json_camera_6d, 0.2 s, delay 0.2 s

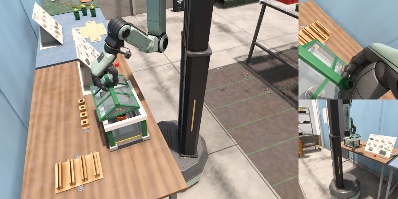R -178 -64 966, 18 63 75, -92 39 -11, 24, tips 19 32 149, 31 75 150, 8 76 150, -14 51 67. Base. Camera 857, -6 -74 -67
{"arm": {"position": [-0.178, -0.064, 0.966], "rotation": [0.361, 0.669, -0.649, -0.915, 0.387, -0.111], "gripper": 0.024, "thumb": [0.019, 0.032, 0.149], "index": [0.031, 0.075, 0.150], "middle": [0.008, 0.076, 0.150], "ring": [-0.014, 0.051, 0.067]}, "base": [0.000, 0.000, 0.000]}

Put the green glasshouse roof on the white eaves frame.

{"arm": {"position": [-0.155, -0.058, 0.966], "rotation": [0.341, 0.672, -0.658, -0.921, 0.379, -0.090], "gripper": 0.009, "thumb": [0.022, 0.054, 0.143], "index": [0.029, 0.063, 0.147], "middle": [0.008, 0.065, 0.146], "ring": [-0.014, 0.051, 0.068]}, "base": [0.000, 0.000, 0.000]}
